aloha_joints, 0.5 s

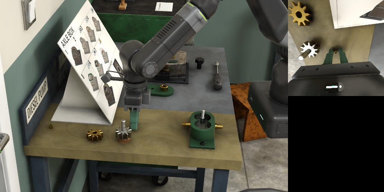R joints -21 52 79 0 49 31, 598 135 866, 0 0 -100, -19 -98 0, 21. Torso joints 475. Base. Camera 663 1307 1608, -7 -87 -48, -100 7 2
[-0.363, 0.901, 1.374, 0.001, 0.861, 0.549, 0.19, 0.475, 0.000, 0.000, 0.000]

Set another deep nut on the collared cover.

[-0.361, 0.893, 1.373, 0.002, 0.870, 0.547, 0.00, 0.476, 0.000, 0.000, 0.000]
